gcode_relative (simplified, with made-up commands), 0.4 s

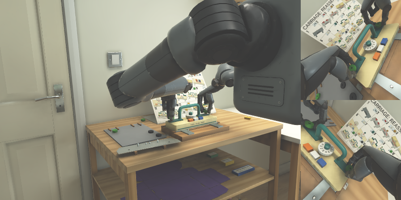R 638 -240 80, -1 0 -100, 97 25 -1, 17, tips 17 27 124, 25 62 126, 6 61 124, -14 43 57. L 638 -32 80, 1 0 -100, -88 48 -1, 18, tips 16 -27 124, 25 -63 125, 6 -60 124, -14 -43 56. Base. Camera -252 546 356, 87 -46 -18, -47 -88 -4

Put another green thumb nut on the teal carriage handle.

T1 G91 G1 X-1.5 Y-1.3 Z-2.3 A0.1 B-0.2 C6.4 S18.8
T1 M100 (thumb) -1.8 -15.9 3.9
T1 M100 (index) 1.0 10.2 2.6
T1 M100 (middle) 0.0 6.9 2.5
T2 G91 G1 X-1.5 Y-0.9 Z1.5 A-0.1 B-0.1 C7.1 S18.5
T2 M100 (thumb) -2.8 14.0 3.1
T2 M100 (index) 1.0 -9.5 2.2
T2 M100 (middle) 0.0 -4.4 1.3
